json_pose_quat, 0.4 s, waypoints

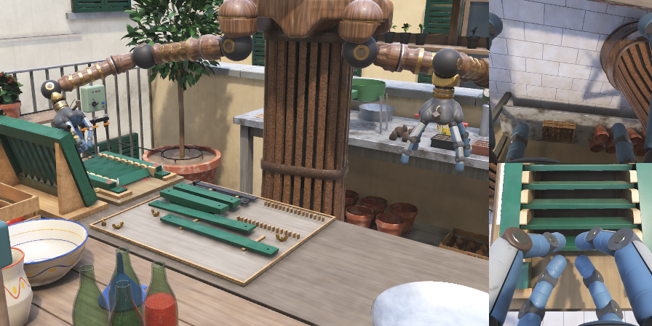R 345 -809 102, 16 63 -76, 55 -70 -46, 25, tips 0 -22 179, 22 0 178, -1 23 179, -22 1 178. L 395 548 245, 0 0 -100, 63 -77 0, 195, tips 0 110 179, 110 0 179, 0 -110 179, -110 0 179. Base. Camera 2086 582 728, -89 -35 -31, -37 93 1
{"right": {"position": [0.345, -0.809, 0.102], "rotation": [0.299, -0.905, -0.248, -0.170], "gripper": 0.025, "thumb": [0.000, -0.022, 0.179], "index": [0.022, 0.000, 0.178], "middle": [-0.001, 0.023, 0.179], "ring": [-0.022, 0.001, 0.178]}, "left": {"position": [0.395, 0.548, 0.245], "rotation": [0.002, -0.942, -0.337, 0.001], "gripper": 0.195, "thumb": [0.000, 0.110, 0.179], "index": [0.110, 0.000, 0.179], "middle": [0.000, -0.110, 0.179], "ring": [-0.110, 0.000, 0.179]}, "base": [0.000, 0.000, 0.000]}

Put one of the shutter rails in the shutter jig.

{"right": {"position": [0.349, -0.795, 0.102], "rotation": [0.296, -0.903, -0.266, -0.164], "gripper": 0.030, "thumb": [0.000, -0.027, 0.179], "index": [0.027, 0.000, 0.179], "middle": [0.000, 0.027, 0.179], "ring": [-0.027, 0.000, 0.179]}, "left": {"rotation": [-0.002, -0.943, -0.333, 0.002]}}
